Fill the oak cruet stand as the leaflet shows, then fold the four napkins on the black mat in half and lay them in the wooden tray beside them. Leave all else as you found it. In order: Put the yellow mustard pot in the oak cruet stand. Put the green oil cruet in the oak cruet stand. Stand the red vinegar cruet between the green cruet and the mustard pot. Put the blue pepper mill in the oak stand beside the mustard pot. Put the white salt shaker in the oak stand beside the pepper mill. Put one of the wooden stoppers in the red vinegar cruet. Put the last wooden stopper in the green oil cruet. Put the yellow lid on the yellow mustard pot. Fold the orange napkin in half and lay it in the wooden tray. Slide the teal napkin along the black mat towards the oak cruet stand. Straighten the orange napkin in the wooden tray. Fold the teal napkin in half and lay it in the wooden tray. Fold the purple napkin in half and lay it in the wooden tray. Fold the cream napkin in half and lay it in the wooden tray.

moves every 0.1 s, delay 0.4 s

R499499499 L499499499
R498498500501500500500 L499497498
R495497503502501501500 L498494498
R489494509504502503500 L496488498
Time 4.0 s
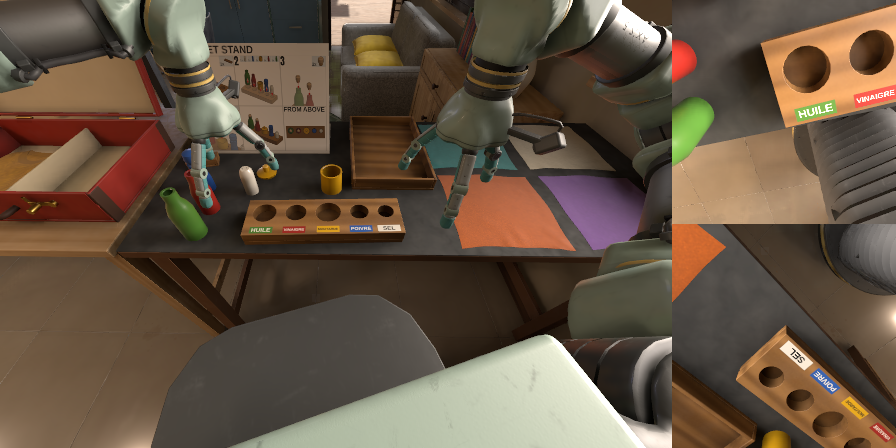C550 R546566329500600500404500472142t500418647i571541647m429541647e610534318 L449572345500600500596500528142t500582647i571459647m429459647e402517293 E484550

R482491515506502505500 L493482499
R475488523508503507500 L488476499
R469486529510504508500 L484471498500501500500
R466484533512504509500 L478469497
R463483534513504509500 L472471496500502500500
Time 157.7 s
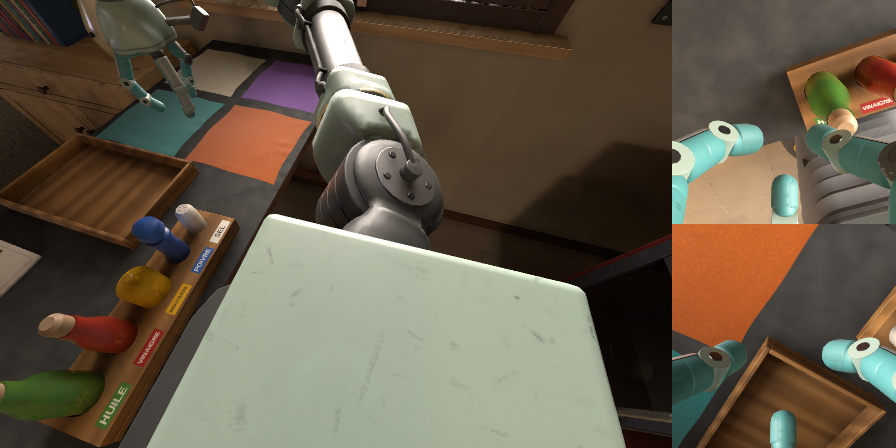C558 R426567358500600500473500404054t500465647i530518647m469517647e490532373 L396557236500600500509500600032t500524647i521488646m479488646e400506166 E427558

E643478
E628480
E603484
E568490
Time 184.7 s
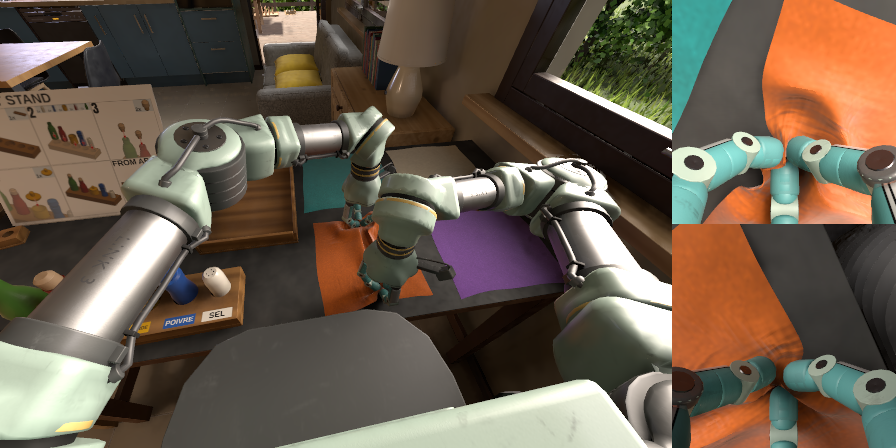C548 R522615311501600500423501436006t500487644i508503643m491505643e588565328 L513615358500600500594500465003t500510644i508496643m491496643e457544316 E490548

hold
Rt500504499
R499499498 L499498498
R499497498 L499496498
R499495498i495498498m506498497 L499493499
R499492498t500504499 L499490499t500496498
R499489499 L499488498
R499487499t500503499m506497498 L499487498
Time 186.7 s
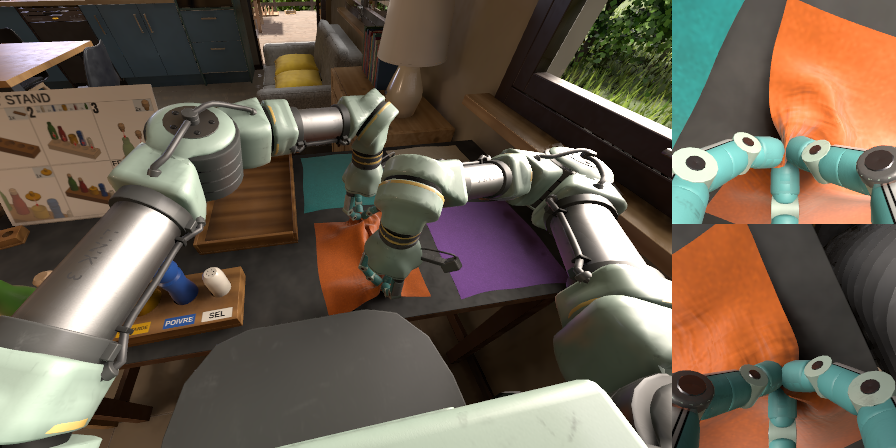C548 R522608310500600500423500436001t500492644i507503644m491504644e588560329 L513607358500600500594500465002t500510644i507496644m492496644e457539316 E490548

R500496498 L498496499
R499494499 L498494499
R499490499 L498490499
R499486499 L499486500
R499482499 L499482501
R499480499 L499479501
R499479499 L499478501
R498478499 L499478501
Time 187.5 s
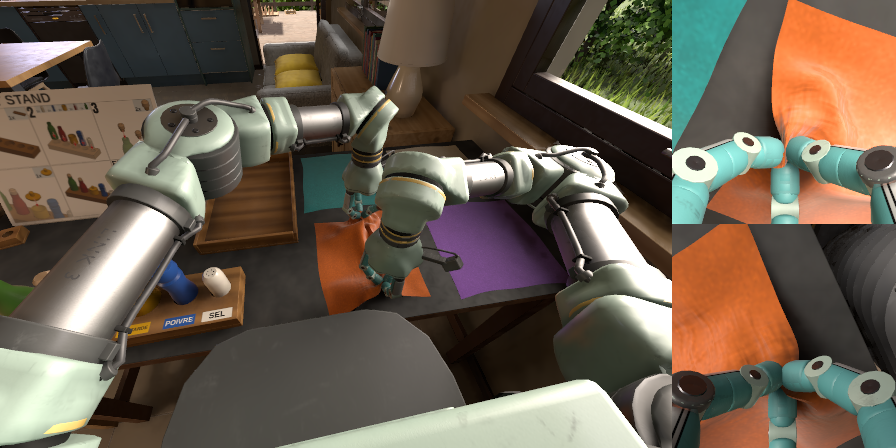C548 R522606310500600500423500436001t500492644i507503644m491504644e588559329 L513606358500600500594500465002t500510644i507496644m492496644e457538316 E490548

R498478499 L499478500
R498478499 L499478501
R499478499 L499477501
R499478500 L499478500
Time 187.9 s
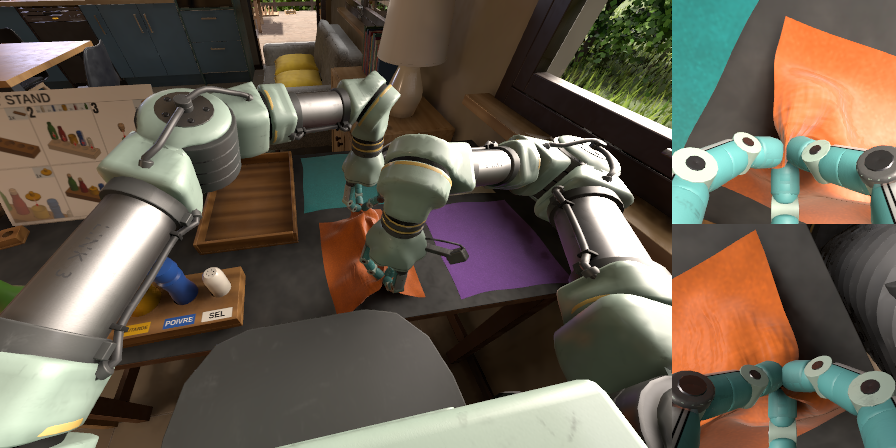C548 R522600311500600500423500436001t500492644i507503644m491504644e587554329 L513599359500600500594500465002t500510644i507496644m492496644e458534315 E490548

R499478500 L498478501
R498478500 L498478501
R498478500 L497478502
R497478500 L497478502
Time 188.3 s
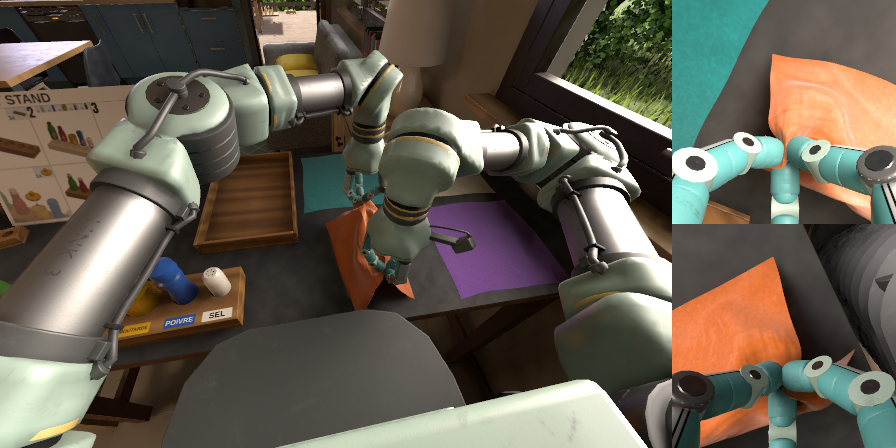C548 R522593311500600500423500436001t500492644i507503644m491504644e586550330 L513593359500600500594500465002t500510644i507496644m492496644e459530314 E490548

R497478501 L496479502
R497478501 L496479503
R496478501 L496479503
R496479501 L497479502
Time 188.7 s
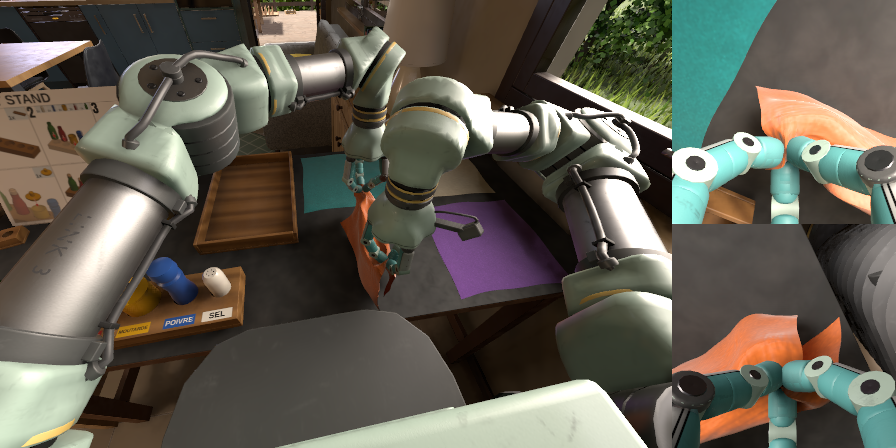C548 R522587311500600500423500436001t500492644i507503644m491504644e585545330 L513586360500600500594500465002t500510644i507496644m492496644e461526313 E490548

R496481501 L497481502
R497483500 L497483501
R498487500 L497488501
R498491500 L497491500
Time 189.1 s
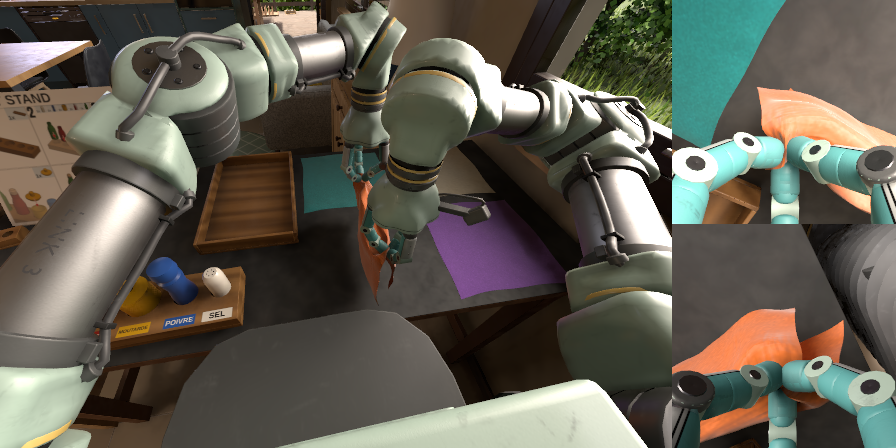C548 R521580312500600500423500436001t500492644i507503644m491504644e584540330 L512580362500600500594500465002t500510644i507496644m492496644e462523311 E490548

hold
R499497499
hold
hold
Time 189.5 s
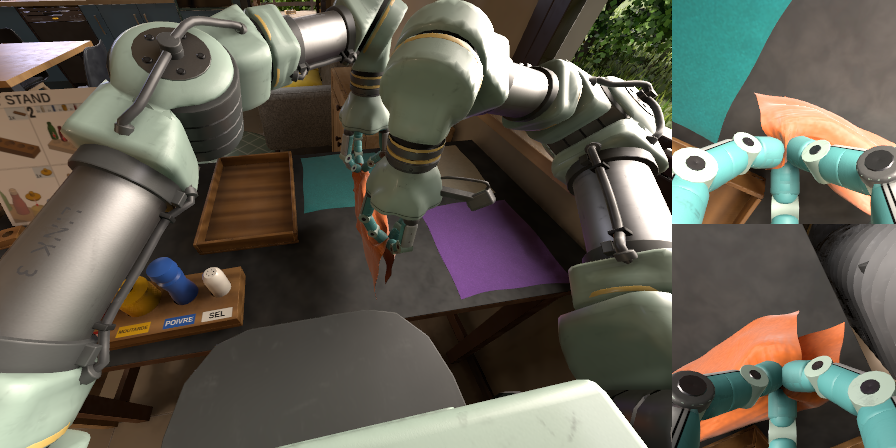C548 R520575312500600500423500436001t500492644i507503643m491504644e584536330 L511575363500600500594500465002t500510644i507496644m492496644e464521310 E490548

hold
hold
L499499497
hold
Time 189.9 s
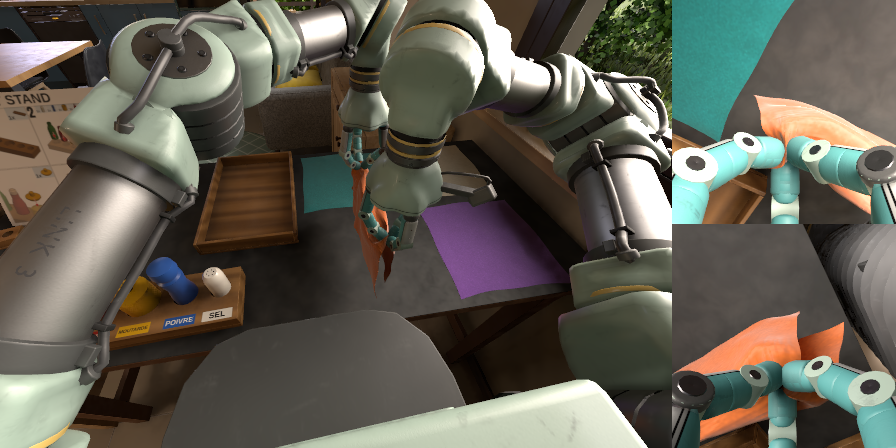C548 R520574313500600500423500436001t500492644i507503643m491504644e583536330 L511574363500600500594500465002t500510644i507496644m492496644e464521310 E490548

hold
hold
hold
hold
R497498500 L496498499501500499500
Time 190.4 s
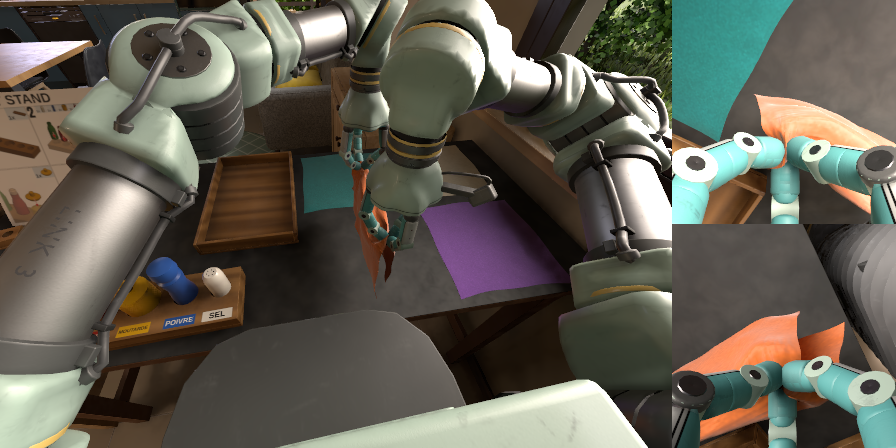C548 R520574313500600500423500436001t500492644i507503643m491504644e584536330 L511574363500600500594500465002t500510644i507496644m492496644e464521310 E490548

R493498502501500501500 L493498501502500499500
R487496505501500502500 L487496504504500500500
R481495508502500503500 L481495508505500500500
R476494511503500504500 L475494511507500500500
R472493514503500505500 L471493513508500500500
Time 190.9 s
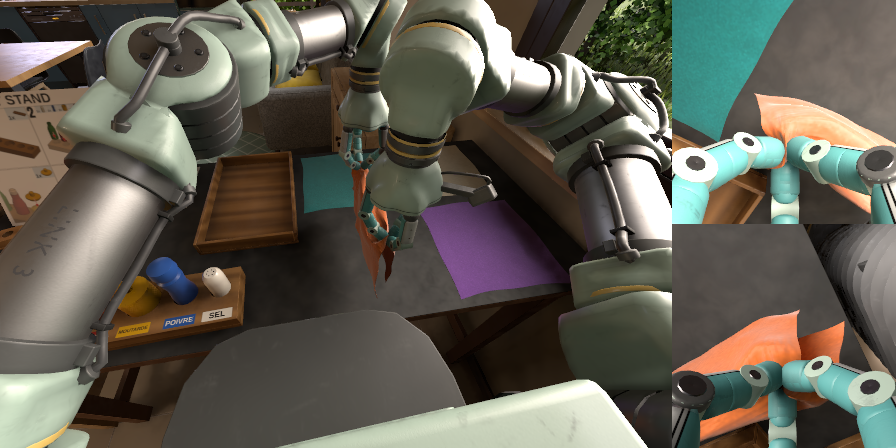C548 R519574313500600500423500436001t500492644i507503643m491504644e583536330 L510574363500600501594500465002t500510644i507496644m492496644e463520310 E490548

R470493515503501505500 L469493514508500500500
R469492516503501505500 L468492514508500500500
R469492516503501505500 L468492515509500500500
R468492516503500506500 L468492515509500500500
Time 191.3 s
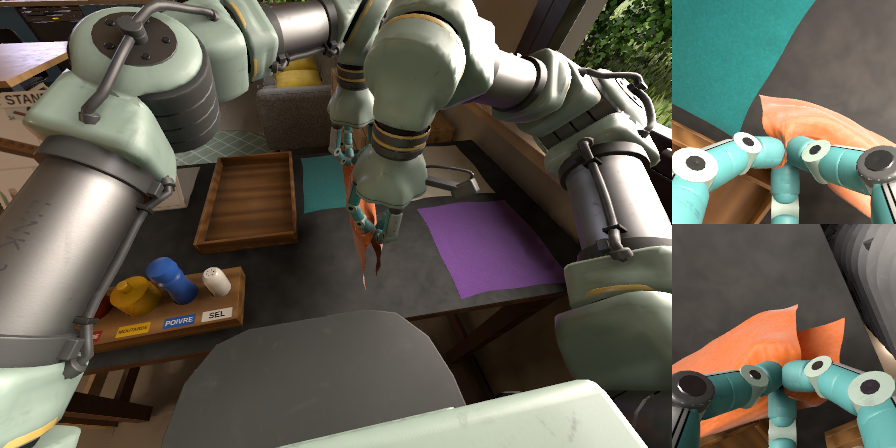C548 R513573317496600502423498436001t500492644i507503643m491504644e579535331 L504573367500600507594503465002t500510644i507496644m492496644e455519311 E490548

R468493516504500506500 L468492515509500500500
R469493516504500506500 L468492515509500500500
R469493515504500505500 L468492515509499500500
R469492516503500505500 L468493515509499500500
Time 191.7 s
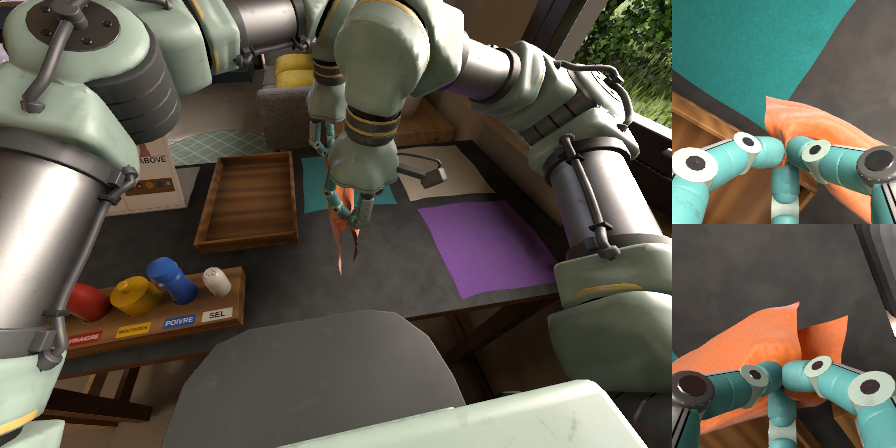C548 R503571322490599505423496437001t500492644i507503643m491504644e573534333 L494571372500599517594506466002t500510644i507496644m492496644e446517311 E490548

R468493515503500505500 L468493515509499500500
R468493516503501505500 L467494515509499500500e476505500
R468495515503501505500 L468495515508500500500e476507499
R468496515503501505500 L468496514507500501500e478508499
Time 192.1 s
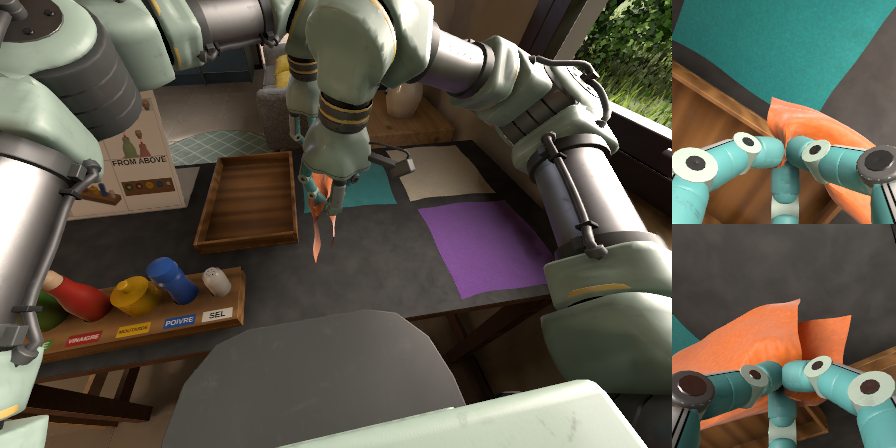C548 R493569328484598509423494436001t500492644i507502643m491504644e566534334 L484568378500597526594509467002t500510644i507496644m492496644e437516310 E490548

R468498515503500504500 L468497514507500501500
R468499515502500503500 L467498514506500501500
R468499515502500503500 L467500514506500500500
R468499515502501503500 L467500514505500500500
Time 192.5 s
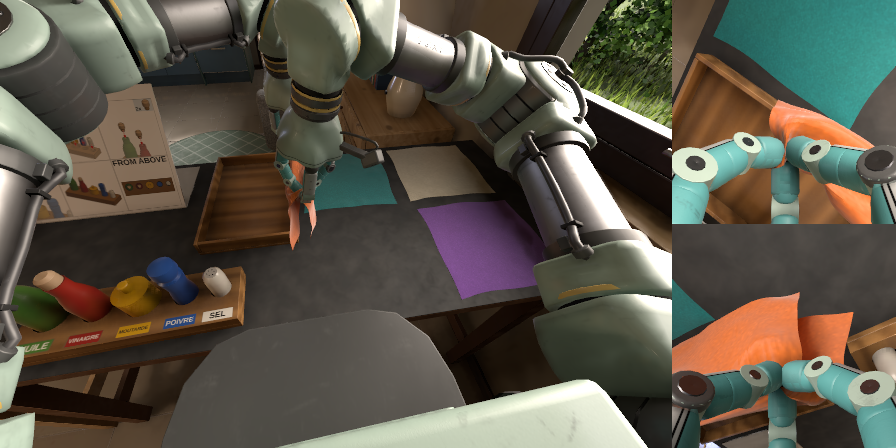C548 R482567333479597512423491437001t500491644i507502643m491504644e559534335 L474567383499594535594512469002t500510644i507496644m492496644e428517309 E490548

R468500514502501503500 L467501514505499500500
R468500514502501503500 L467500515506499500500
R468500515502500503500 L467500514506499500500
R468500515502500503500 L467499514506500500500
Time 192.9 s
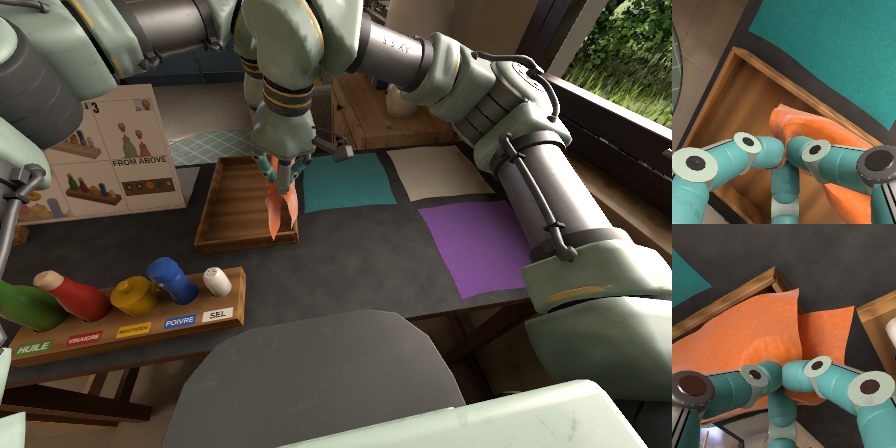C548 R472567339476596514423490437001t500491644i507502643m491504644e551534335 L463567388499591541594515469002t500510644i507496644m492496644e421518308 E490548

R468500514502500503500 L468499514505500501500
R468499514502501503500 L468500514505500501500
R468499515502501504500 L468500515506499501500
R468499515502501504500 L467500514506499500500
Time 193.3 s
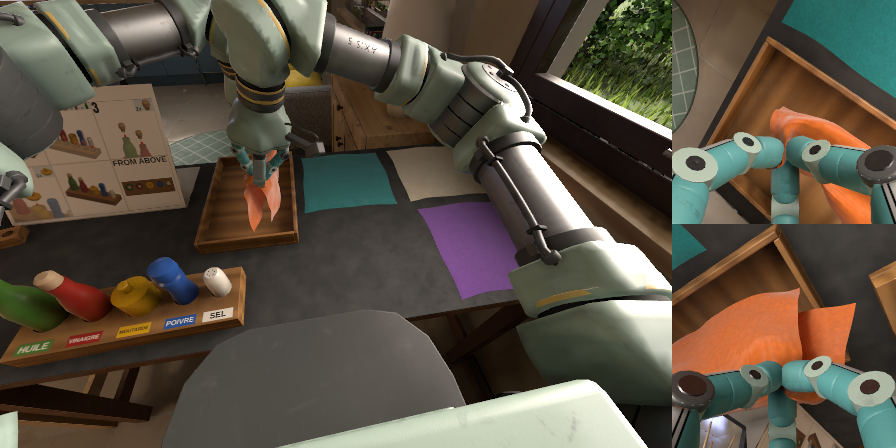C548 R461568344473595516423489437001t500491644i507502643m491504644e543535335 L452567393499589546594517471002t500510644i507496644m492496644e415521307 E490548

R468500515502501503500 L468499514506499500500
R469500514503500503500 L468500514506500500500
R470501513502500503500 L469501513505500500500
R472502511502500503500 L471503512505500500500
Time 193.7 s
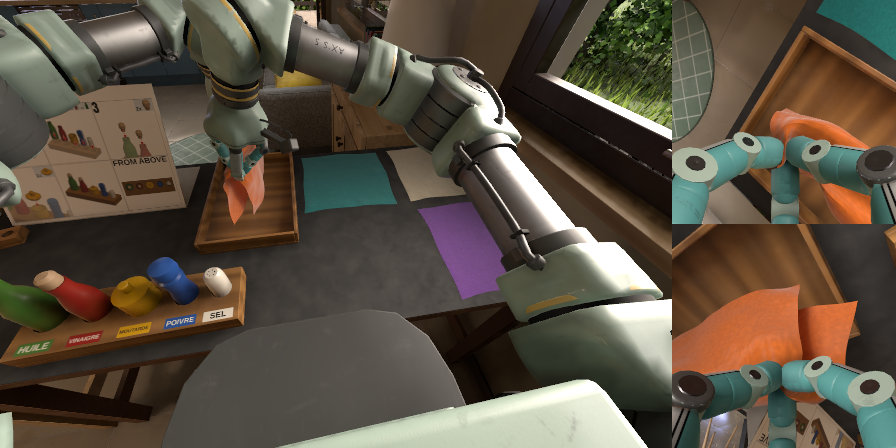C548 R450568349470594517423487437001t500491644i507502643m491504644e534535334 L442568399498586551594519473002t500510644i507496644m492496644e411523306 E490548

R475506508501501503500 L475505508
R478509505501501503500 L478509505503499500500
R482512501501500503500 L481512501
R484514499 L484514498
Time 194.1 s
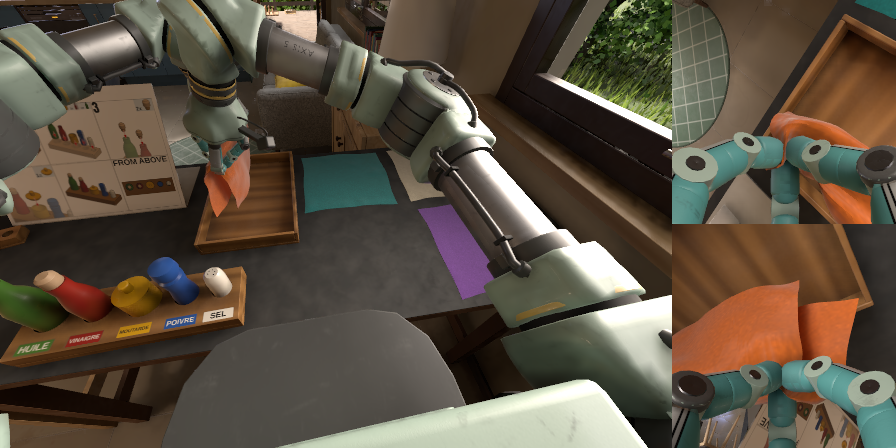C548 R440569354468593519423486437001t500491644i507502643m491504644e526536331 L431568403498583556594520474002t500510644i507496644m492496644e407526305 E490548

R486514497500500502500 L487514497
R488514497500500502500 L489514497
R492511497 L491511497
R495507498 L495507498
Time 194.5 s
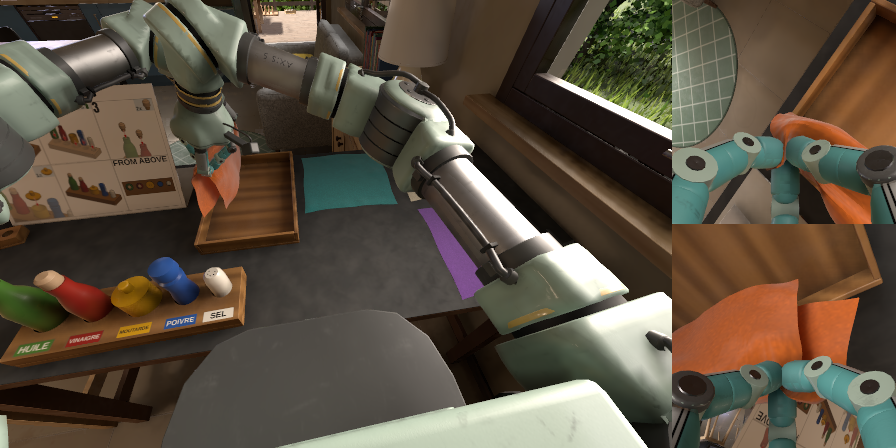C548 R433572355465592520424484437001t500491644i507502643m491504644e520539330 L424572405497581558595521475002t500510644i507496644m492496644e403529304 E490548

R498503498500500501500
L499500498
hold
hold
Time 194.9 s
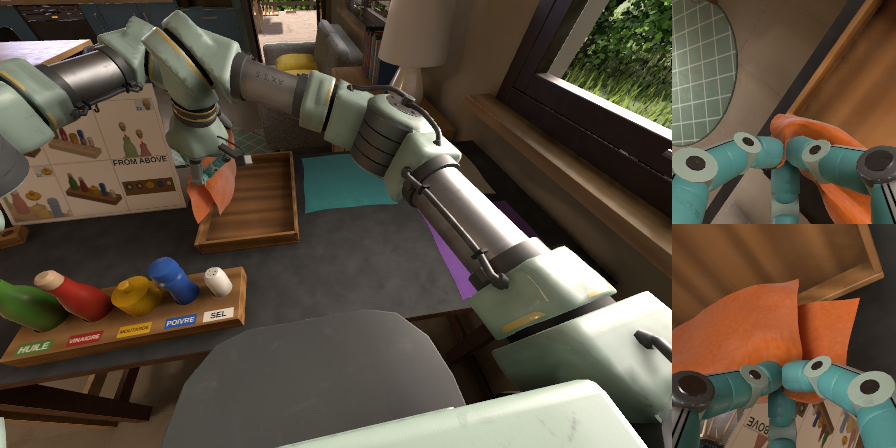C548 R430577354464591520424483437001t500491644i507502643m491504644e518542329 L421576404497581558595521475002t500510644i507496644m492496644e400532303 E490548

hold
hold
hold
L502498499
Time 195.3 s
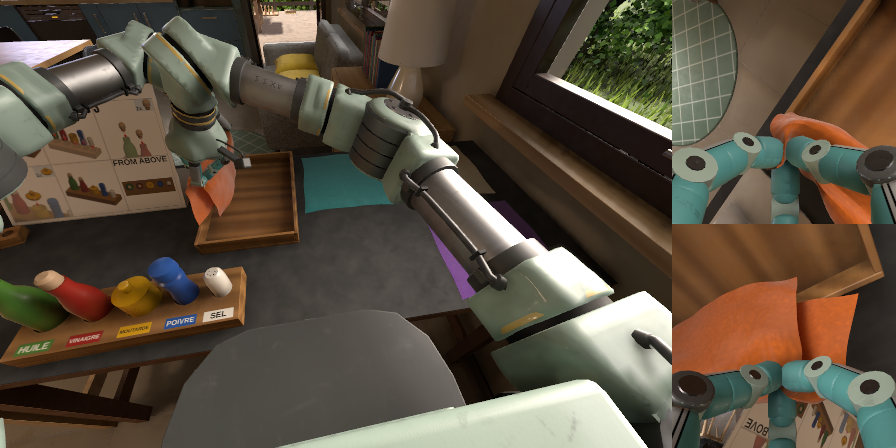C548 R429577354463591520424483438001t500491644i507502643m491504644e517543329 L420577404497581558595521475002t500510644i507496644m492496644e400532303 E490548

R503498498 L503498499
R504497498 L504498500
hold
hold
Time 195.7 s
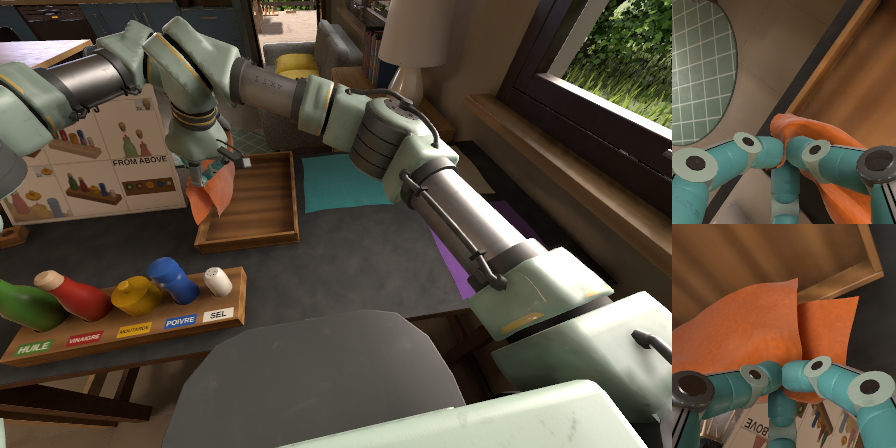C548 R429577354463591520424483438001t500491644i507502643m491504644e517543329 L420577404497581558595521475002t500510644i507496644m492496644e400532303 E490548

hold
R501499499i494498497
hold
hold
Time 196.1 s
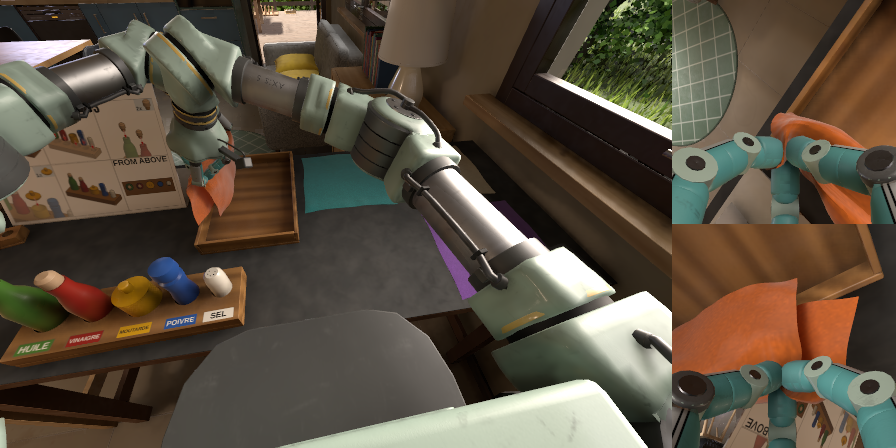C548 R430577354463591520424483438001t500491644i507502643m491504644e518542330 L421577405497581558595521475002t500510644i507496644m492496644e401532303 E490548

R502501499 L502500498
R503503498 L503503499
R504507498 L504507499
R506510499500500499500 L505511499
R507514499 L507514500
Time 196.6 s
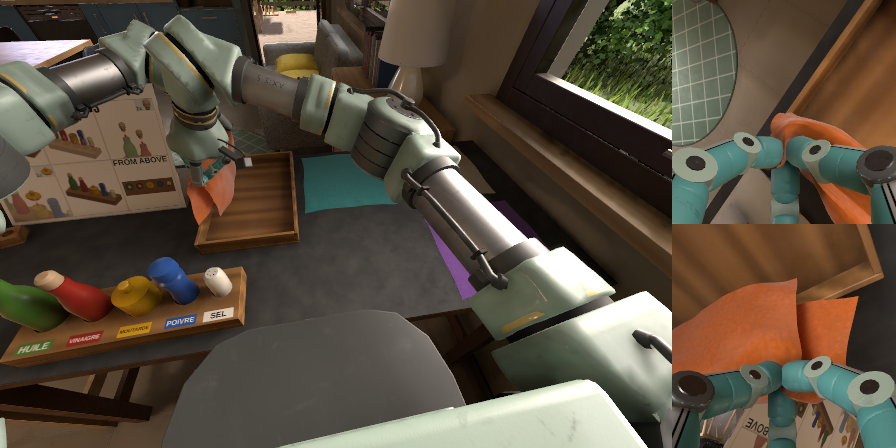C548 R430577354463591520424483438001t500491644i507502643m491504644e518543330 L421577405497581558595521475002t500510644i507496644m492496644e401532303 E490548

R509515499500500498500 L508515500
R511516499 L511515501
R513515500501500498500 L513515501499501500500
R514514501501500498500 L515514501
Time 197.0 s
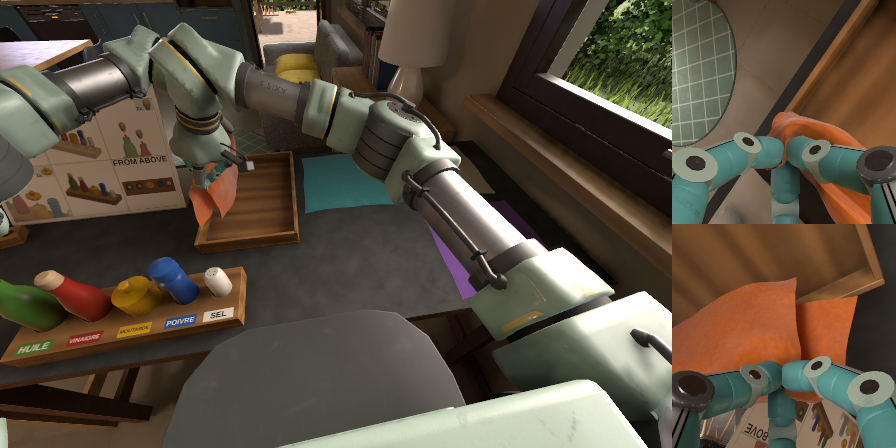C548 R431580354464591520424483437001t500491644i507502643m491504644e519545330 L422579405497582558595521475002t500510644i507496644m492496644e401534303 E490548

R516513501501500497500 L516513502
R516513501 L516512502
R517513501500500497500 L516513502
R517513501 L517513502499500500500
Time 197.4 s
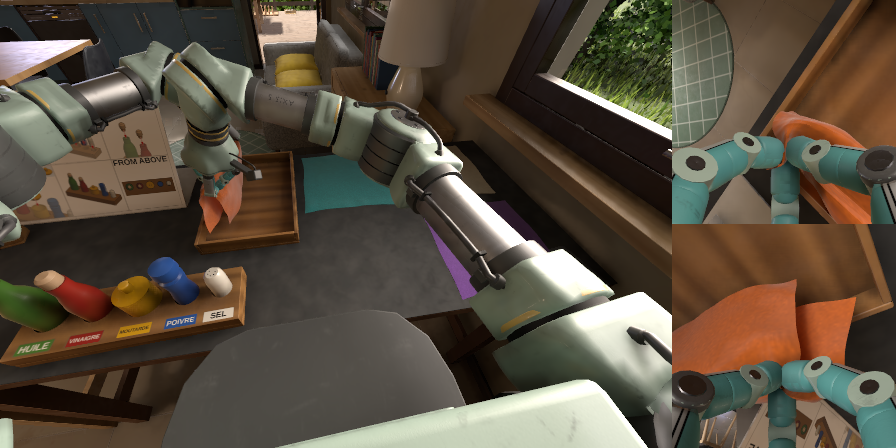C548 R434585354465592520423485437001t500491644i507502643m491504644e522548332 L425585405498582557595520475002t500510644i507496644m492496644e402537305 E490548

R517512502500500497500 L517512503
R517512501 L517512503
R517512501501500497500e510512502 L517512502
R517512501e511512503 L516512502
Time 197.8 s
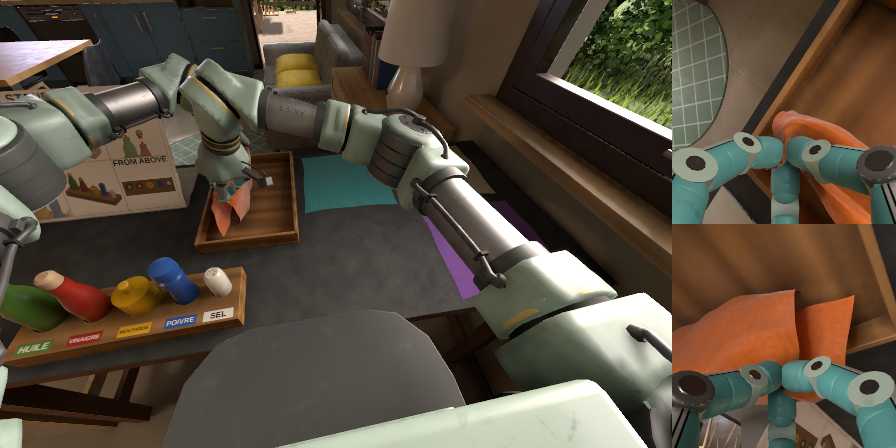C548 R439590355468593521423488437001t500491644i507502643m491504644e526550333 L430590406498582557594520474002t500510644i507496644m492496644e405539307 E490548

R517512501501500497500 L517511502
R518512502i494498497 L517512502
R517511502500500497500 L517511502
R516512501 L517512502
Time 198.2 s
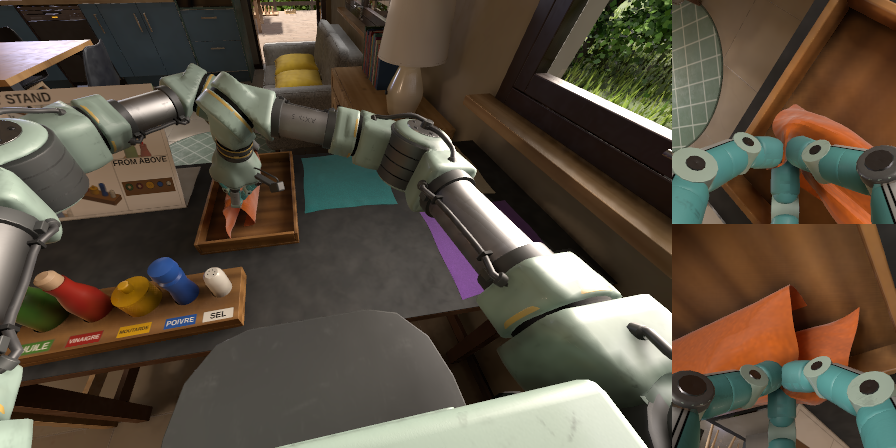C548 R444594356471593521423490437001t500491644i507502643m491504644e530553334 L435594407498583556595520474002t500510644i507496644m492496643e409541309 E490548

R516513501500500497500 L516513502
R515514501 L515514502
R515514501500500497500 L515514501
R515515501499500497500 L515514501
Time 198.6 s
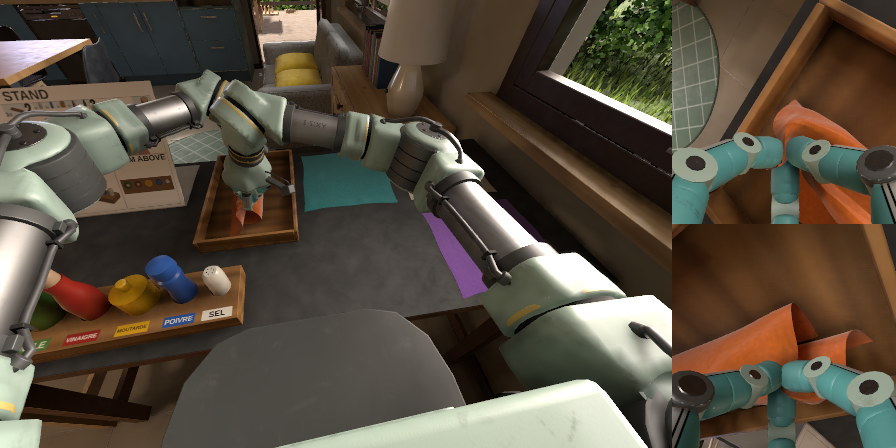C548 R451600355474594522422493438001t500491644i506502643m491504644e535556332 L442599406498583556594520473002t500510644i507496644m492496643e415546309 E490548

R514514501 L515514501
R513513501499499498500 L514513501
R512511501500499498500 L511511501
R509509500500500498500 L509507500
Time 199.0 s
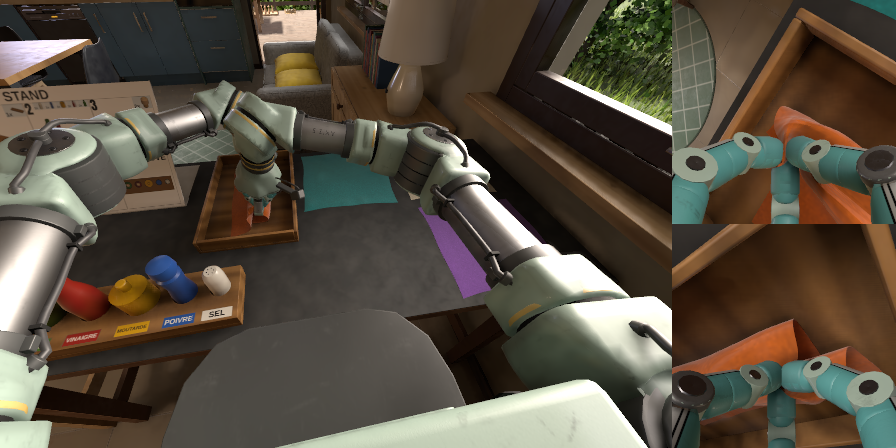C548 R456605356476595522422495438001t500491644i506502643m491504645e539559332 L447604407498583556594520473002t500510644i507496644m492496643e418549310 E490548

R506506499 L506505499
hold
hold
hold
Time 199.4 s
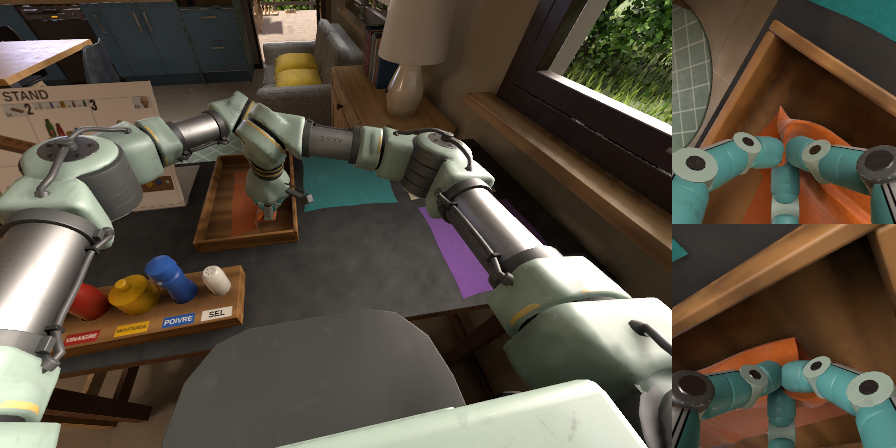C548 R459609356479595521422496437001t500491644i506502644m490504645e541561333 L451609408498583556594520473002t500510644i507496644m492496643e422551311 E490548

Ri494498497m509497496
Rt500501499i497500498m506499497 Lt500499499i497502498m503501498
Rt500493501i506505501m497503500 Lt500507501i505497501m495496501
Rt500485502i514510503m489508502 Lt500514502i513492502m488492503
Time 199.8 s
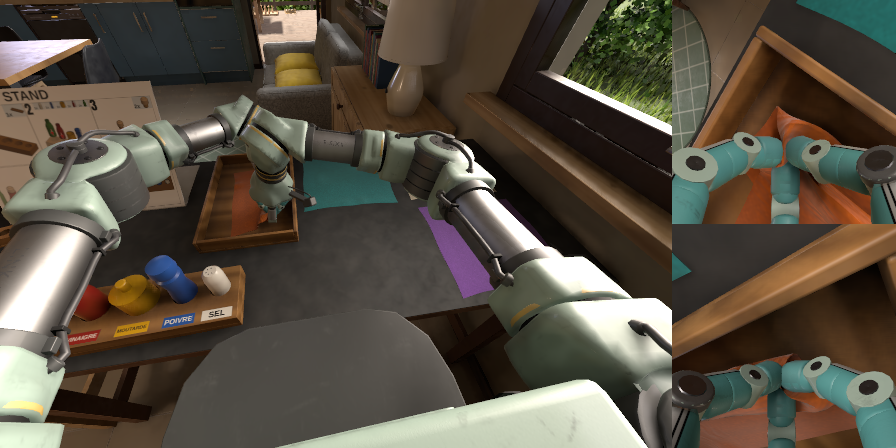C548 R460611356479596521422497438001t500491644i506502644m490504645e542561333 L452610408498583556594520473002t500510644i507496644m492496643e422552312 E490548

Rt500484502i516510503m487509502 Lt500515503i515491503m486491504
Lm489493502
hold
Ri502501500 Lt500501500i502499500m498499500
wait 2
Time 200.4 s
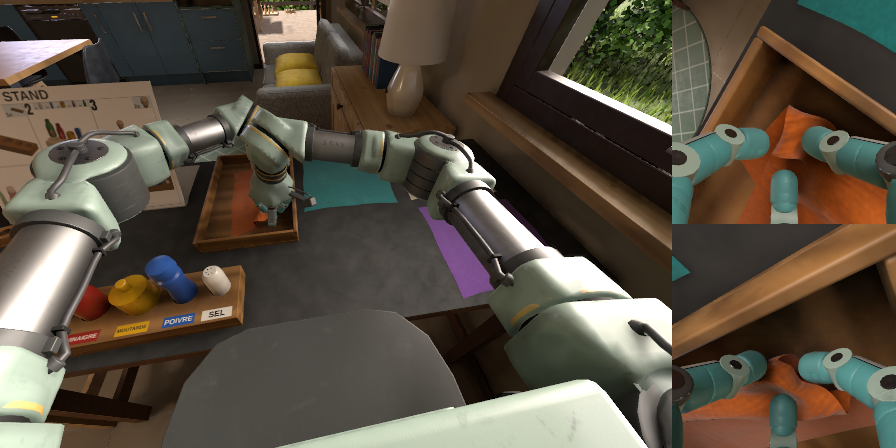C548 R460611356479596521422497438032t500476646i520512646m479511646e542561333 L452610408498583556594520473032t500525647i520488646m479488647e422552312 E490548

hold
hold
hold
R500499500 L500498498
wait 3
R500497498 L500497498
R500494498 L500495497
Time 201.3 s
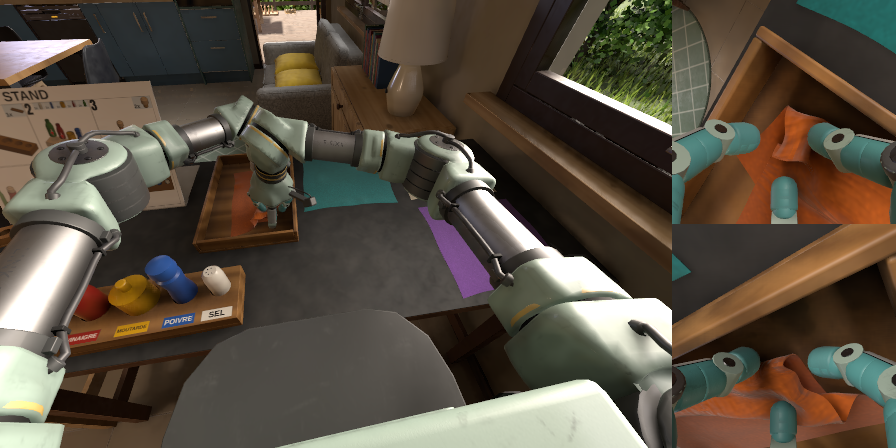C548 R460611357479596521422497438036t500474646i522513646m477513647e542561333 L452610408498583556594520473036t500526647i522487646m477487646e422552312 E490548

R501490498 L500491495
R501486498 L500487494
R502482498 L500482493
R502479498 L500479492
R504476498 L499475491499500500500
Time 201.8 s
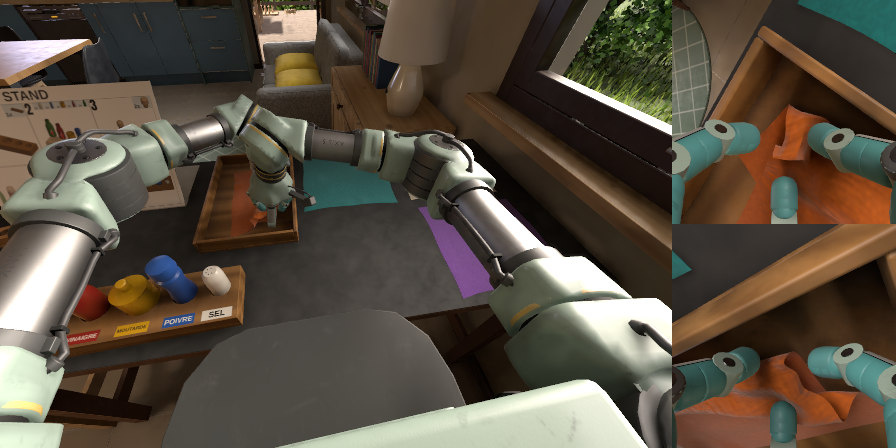C548 R460610356479596521422497438036t500474646i522513646m477513647e541561333 L452609408498583556594520473036t500526647i522487646m477487646e422551311 E490548

R505474496499500500500 L497474489498500500500
R507471495498499500500 L496471489496500500500
R508469495498499499500 L495469488495500499500
R509468494498499499500 L495468488494501499500
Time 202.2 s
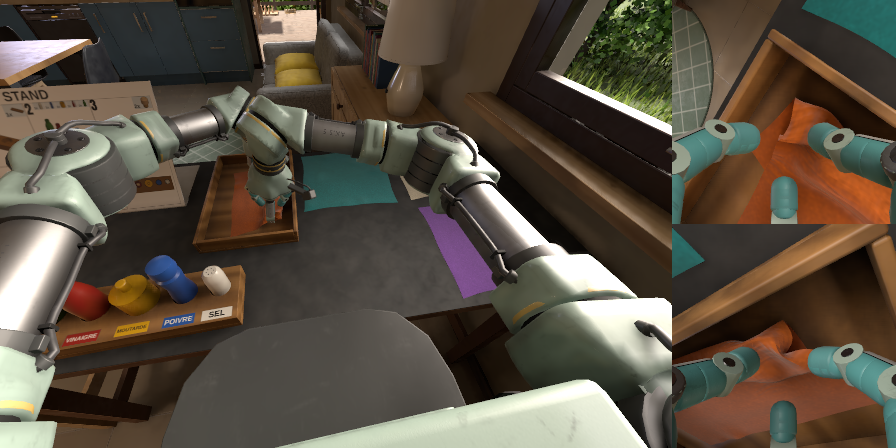C548 R461604356479596521422497438036t500474646i522513646m477513647e542557333 L451603406498583556594520473036t500526647i522487646m477487646e419547310 E490548

R510467494498500499500 L494467487494501499500
R510467493497500500500 L493467487494501499500
R510467493497500500500 L493467487494500499500
R510470494497499500500 L494470488494500499500
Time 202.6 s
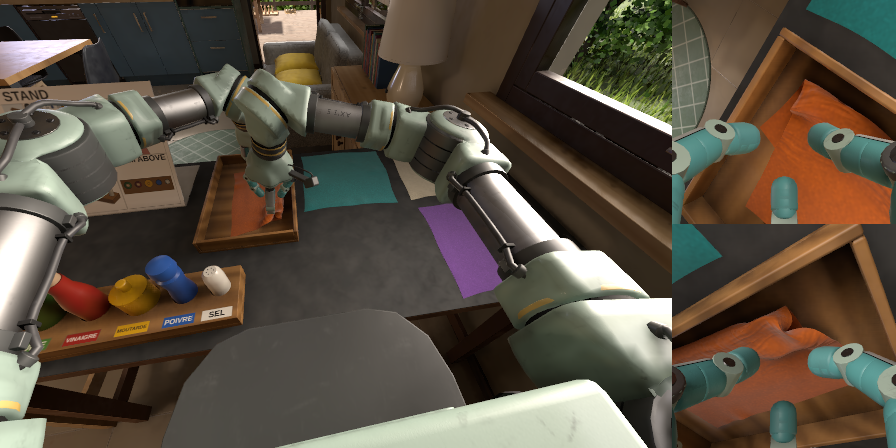C548 R463595355480596519422496437036t500474646i522513646m477513647e543550333 L450594403499585552594518472036t500526647i522487646m477487646e417540309 E490548

R509474495 L495473490495500499500
R507480496 L497480492496500499500
R505486497499500499500 L498486494
R502491497 L499492496
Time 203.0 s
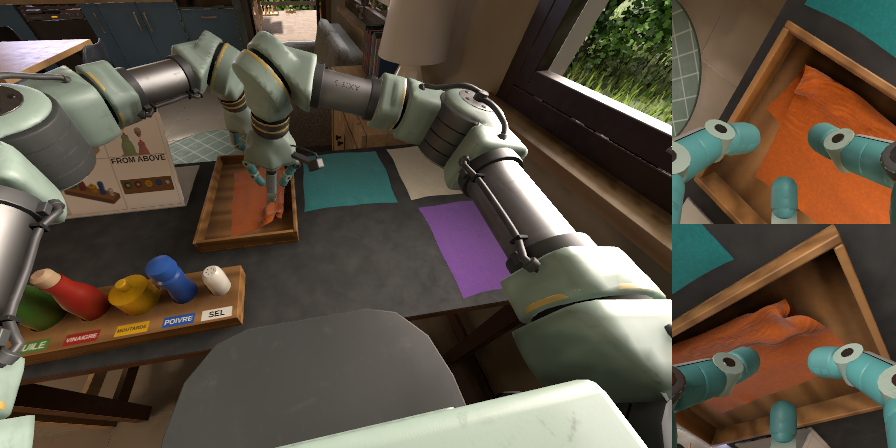C548 R466585353480597516422494437036t500474646i522513646m477513647e546543333 L448584399500588547594515471036t500526647i522487646m477487646e416533308 E490548

R501495498
hold
hold
hold
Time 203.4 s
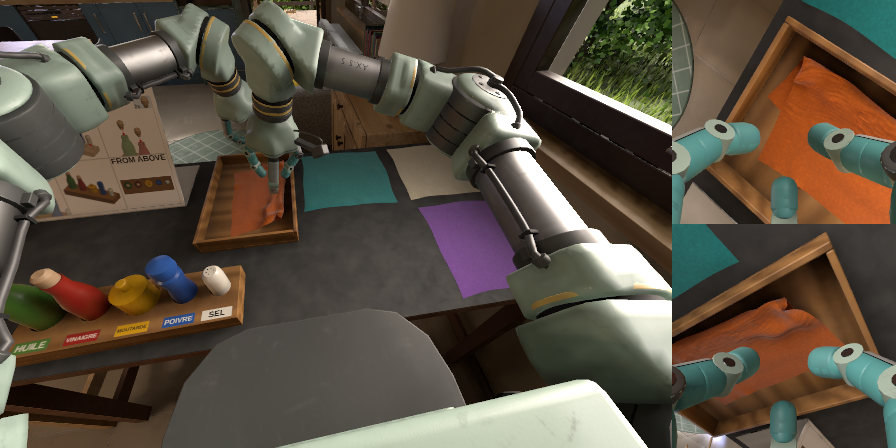C548 R468580352480597515423494437036t500474646i522513646m477513647e547540332 L447579397501590543594513470036t500526647i522487646m477487646e417530307 E490548

R502499500t500491500i508505500m493505500 L501499499500499500500t500491500i493504500m507504500
R503499501500499500500t500483500i515509500m486509500 L500500499500496499500t500487500i490506500m510506500
R505499502500497499500t500476500i521512500m479512500 L500502500500492496500t500487500i490506500m510506500
R508499504500496499500t500474500i524514500m476514500 L500503501501488494500t500494500
R511499506500494498500t500473500i525514500m475514500 L501504503501484493500t500496500i495503500m505503500
R513500508500492498500t500474500i525514500m475514500 L500505503502481492500t500498499i498501499m503501499
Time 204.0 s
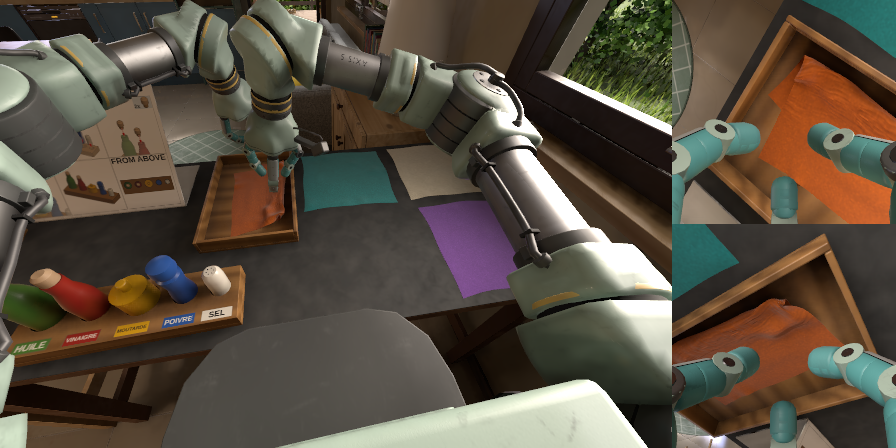C548 R468579352481597515423494437043t500470647i525515646m474515647e547539332 L446579397501590543595513471029t500522647i520489647m480489647e417530307 E490548

R516500510500491497500t500477500i522513499m478513499 L501506503502479491500t500494498i494503497m506503497
R519500512500490496500i514508499m486508499 L501507503502479490500t500498499i498501499m502501499
R520500513500489496500t500492499 L500506504502478490500t500496498i495503498m505503498
R521501513500488496500 L500506504502478489500t500494497i493504496m508504496
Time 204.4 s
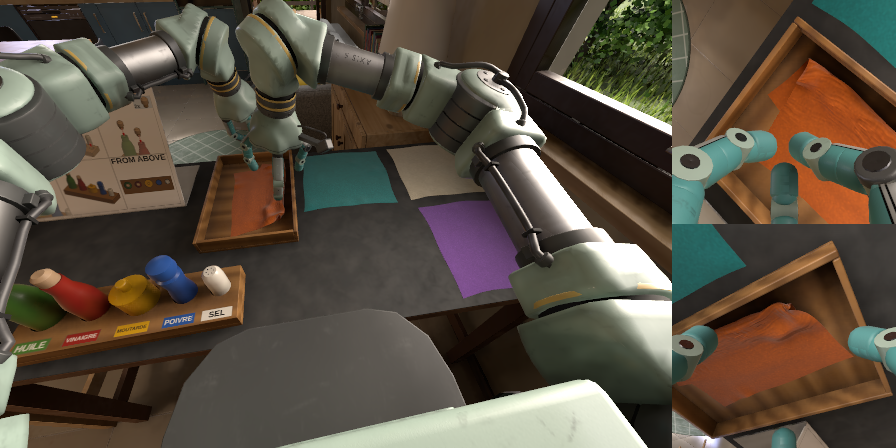C548 R470580354482597514426495433107t500438647i553531647m447531647e549539332 L446580398501590544598507484009t500512647i511494647m488494647e417532307 E490548

R521501514500488496500t500499500 L500506504502478489500t500501500i501500500m499500500
R521501514500488496500 L501506504502479489500t500503502i502499502m498499502
R521501514500487496500 L501506503502479490500
R521500514500488496500 L501506503502479490500t500502501
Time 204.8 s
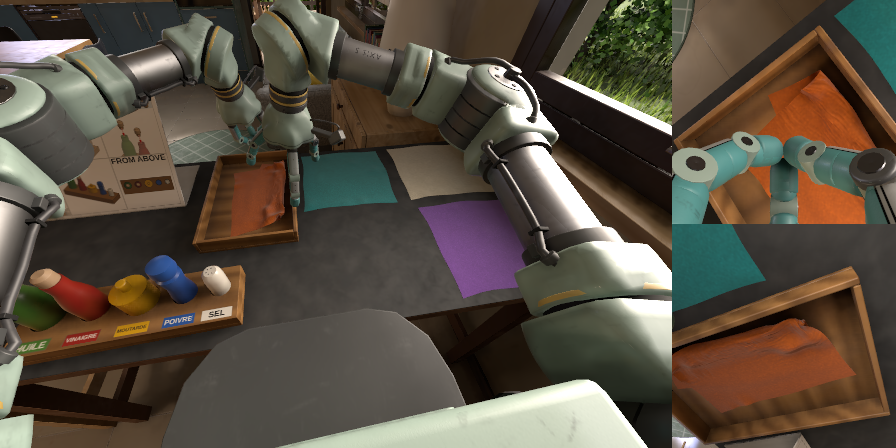C548 R476580358484598512434498425142t500419647i571541646m429541646e552537332 L446583400500589546600496508001t500508645i507496645m492496645e418534308 E490548

R522500514500488496500 L500506503502479490500
R521501514500488496500 L500506504502479489500
R521502513499488496500 L500506504502479489500
R519503513499488496500 L500506504502479489500
